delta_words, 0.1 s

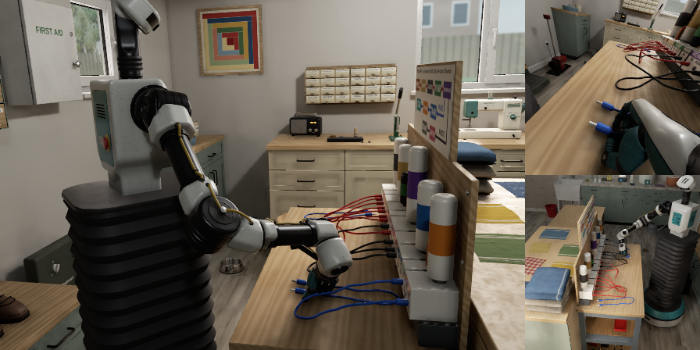R 101 597 1107, -39 91 15, 33 -1 94, 11, tips 18 29 106, 18 65 108, 6 43 75, -10 41 66, -21 39 60. Base. Camera 593, -1 22 98, 100 4 0

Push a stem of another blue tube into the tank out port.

R down 1 tipaway 0 close 4t500504501i501495500m500500500l500500500 B500500500
